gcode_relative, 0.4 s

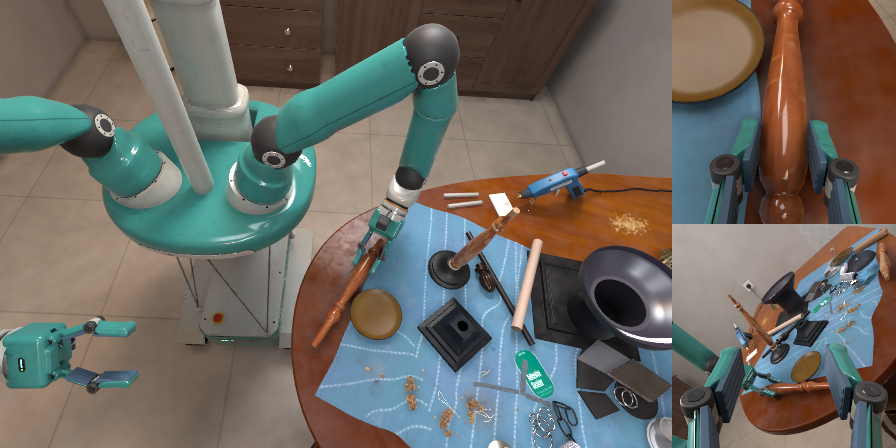R 499 45 1042, -5 100 -3, 77 2 -64, 58. L 220 409 784, 65 -38 -66, -50 -87 0, 33. Camera 595 310 1552, -53 3 -85, -3 100 5

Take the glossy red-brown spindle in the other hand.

T1 G91 G1 X-1.2 Y7.5 Z-0.2 A-0.4 B2.2 C0.0 S58.0
T2 G91 G1 X0.5 Y0.2 Z13.7 A0.0 B0.0 C0.0 S0.0
